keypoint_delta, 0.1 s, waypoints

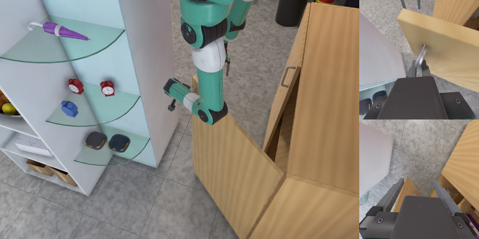R 192 1139 1220, 2 100 -6, 99 -3 -10, 80. L 12 986 893, 31 81 50, 85 1 -53, 12. Base. Camera 1863, -3 79 61, 100 4 0

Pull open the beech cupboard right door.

R500501497502500499502500499 L439499441481499513500499497 B500500500
